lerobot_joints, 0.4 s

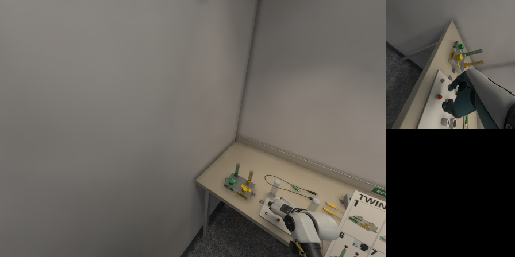R joints 6 21 103 28 -63 -50, 502 -330 55, 33 -33 -89, 71 70 0, 16, tips 15 25 125, 15 69 126, 6 43 74, -10 40 66, -21 39 60. Torso joints 439. Base. Camera 82 8 719, 86 12 -49, 14 -99 0
{"j1.pos": 5.5, "j2.pos": 20.9, "j3.pos": 103.2, "j4.pos": 28.4, "j5.pos": -63.2, "j6.pos": -49.9, "grip.pos": 17, "thumb_x.pos": 15.4, "thumb_y.pos": 25.1, "thumb_z.pos": 124.7, "index_x.pos": 15.4, "index_y.pos": 68.6, "index_z.pos": 125.6, "middle_x.pos": 6.3, "middle_y.pos": 43.4, "middle_z.pos": 74.0, "ring_x.pos": -9.8, "ring_y.pos": 40.1, "ring_z.pos": 65.8, "little_x.pos": -20.9, "little_y.pos": 38.7, "little_z.pos": 59.8, "t1.pos": 439.4, "forward.pos": 0.0, "left.pos": 0.0, "turn_left.pos": 0.0}

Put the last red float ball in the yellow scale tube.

{"j1.pos": 5.3, "j2.pos": 20.3, "j3.pos": 100.9, "j4.pos": 28.4, "j5.pos": -61.1, "j6.pos": -51.3, "grip.pos": 16, "thumb_x.pos": 15.2, "thumb_y.pos": 25.2, "thumb_z.pos": 124.7, "index_x.pos": 15.1, "index_y.pos": 68.5, "index_z.pos": 125.8, "middle_x.pos": 6.3, "middle_y.pos": 43.0, "middle_z.pos": 73.8, "ring_x.pos": -9.9, "ring_y.pos": 40.4, "ring_z.pos": 65.2, "little_x.pos": -21.1, "little_y.pos": 39.1, "little_z.pos": 59.4, "t1.pos": 439.4, "forward.pos": 0.1, "left.pos": -0.1, "turn_left.pos": 0.0}
